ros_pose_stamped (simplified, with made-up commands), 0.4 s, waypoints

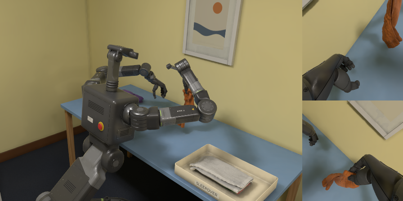R 520 -130 1084, 7 2 -100, 98 20 8, 2, tips 14 36 126, 22 52 126, 4 54 126, -13 47 121, -28 49 109. L 540 129 959, -1 0 -100, -91 42 1, 44, tips 15 -17 124, 21 -76 125, 4 -76 125, -13 -76 121, -28 -79 110. Base. Camera -781 -1153 1721, 64 66 -40, 73 -69 3
right_pose: {position: {x: 0.5204, y: -0.1296, z: 1.0845}, orientation: {x: 0.631, y: 0.775, z: 0.030, w: 0.023}}
right_gripper: {position: 0.0016}
right_thumb: {thumb_x: 0.0144, thumb_y: 0.0364, thumb_z: 0.1259}
right_index: {index_x: 0.0221, index_y: 0.0521, index_z: 0.1262}
right_middle: {middle_x: 0.0043, middle_y: 0.0539, middle_z: 0.1264}
right_ring: {ring_x: -0.0128, ring_y: 0.0469, ring_z: 0.1213}
right_little: {little_x: -0.0279, little_y: 0.0491, little_z: 0.1095}
left_pose: {position: {x: 0.5404, y: 0.1288, z: 0.9590}, orientation: {x: 0.537, y: -0.844, z: -0.003, w: 0.005}}
left_gripper: {position: 0.0438}
left_thumb: {thumb_x: 0.0149, thumb_y: -0.0174, thumb_z: 0.1244}
left_index: {index_x: 0.0211, index_y: -0.0760, index_z: 0.1255}
left_middle: {middle_x: 0.0042, middle_y: -0.0764, middle_z: 0.1254}
left_ring: {ring_x: -0.0129, ring_y: -0.0763, ring_z: 0.1215}
left_little: {little_x: -0.0277, little_y: -0.0786, little_z: 0.1095}
base: {forward: 0.0000, left: 0.0000, turn_left: 0.000}

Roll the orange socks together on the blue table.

right_pose: {position: {x: 0.5134, y: -0.1312, z: 1.0885}, orientation: {x: 0.630, y: 0.776, z: 0.032, w: 0.025}}
right_gripper: {position: 0.0000}
right_thumb: {thumb_x: 0.0196, thumb_y: 0.0743, thumb_z: 0.1082}
right_index: {index_x: 0.0191, index_y: 0.0330, index_z: 0.1178}
right_middle: {middle_x: 0.0047, middle_y: 0.0428, middle_z: 0.1208}
right_ring: {ring_x: -0.0127, ring_y: 0.0467, ring_z: 0.1212}
right_little: {little_x: -0.0278, little_y: 0.0499, little_z: 0.1094}
left_pose: {position: {x: 0.5347, y: 0.1287, z: 0.9630}, orientation: {x: 0.540, y: -0.842, z: 0.000, w: 0.001}}
left_gripper: {position: 0.0441}
left_thumb: {thumb_x: 0.0151, thumb_y: -0.0169, thumb_z: 0.1243}
left_index: {index_x: 0.0211, index_y: -0.0762, index_z: 0.1255}
left_middle: {middle_x: 0.0041, middle_y: -0.0760, middle_z: 0.1252}
left_ring: {ring_x: -0.0129, ring_y: -0.0764, ring_z: 0.1215}
left_little: {little_x: -0.0276, little_y: -0.0787, little_z: 0.1095}
base: {forward: -0.0888, left: 0.0000, turn_left: 0.000}
